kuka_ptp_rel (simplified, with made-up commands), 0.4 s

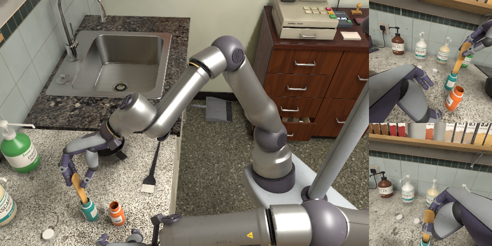R joints -4 18 101 -79 28 110, 649 -311 192, 43 26 -86, 70 -70 14, 18, tips 17 34 137, 24 69 138, 6 69 138, -13 69 134. L joints -29 53 63 26 30 4, 615 -167 82, -21 -68 -71, -96 29 1, 60, tips 16 -13 137, 26 -90 138, 5 -90 138, -15 -90 134. Camera 666 217 877, -39 -57 -72, -83 56 0

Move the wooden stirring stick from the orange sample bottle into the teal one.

R: PTP_REL {A1 -0.83, A2 -1.54, A3 -0.95, A4 4.53, A5 1.27, A6 -4.72}
R: GRIP(38.7)
R: SET_thumb({thumb_x -1.0, thumb_y -10.8, thumb_z 0.0})
R: SET_index({index_x 1.1, index_y 11.4, index_z 0.0})
R: SET_middle({middle_x 0.0, middle_y 10.9, middle_z -1.0})
R: SET_ring({ring_x -0.8, ring_y 10.8, ring_z -0.1})
L: PTP_REL {A1 -0.01, A2 -0.04, A3 0.06, A4 0.02, A5 -0.03, A6 -0.02}
